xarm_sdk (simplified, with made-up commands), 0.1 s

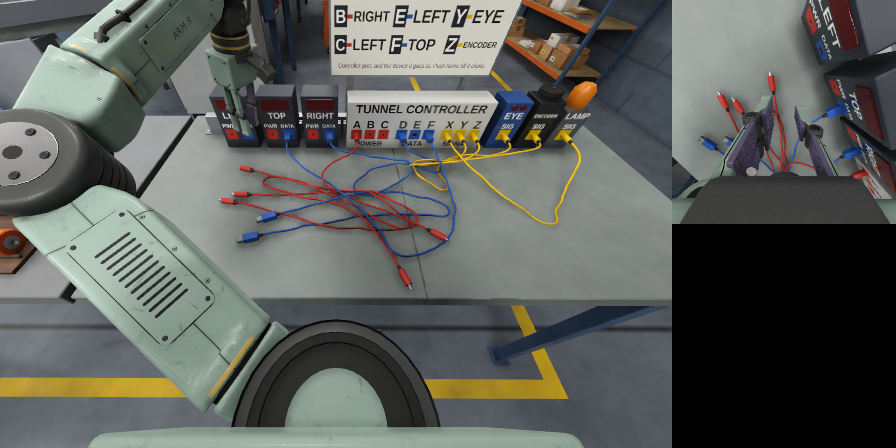R 763 203 137, 7 11 -99, 88 -47 1, 28. Base. Head 0 52. Camera 231 0 429, 62 0 -78, 0 -100 0
arm.set_servo_cartesian([762.5, 203.0, 137.0, 179.6, -7.6, 62.1])
arm.set_gripper_position(198)
base.move(0.0, 0.0, 0.0)
head.move(0.0, 51.7)

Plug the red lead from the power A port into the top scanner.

arm.set_servo_cartesian([756.5, 232.0, 105.0, 179.8, -8.1, 68.6])
base.move(0.1, 0.0, 0.0)
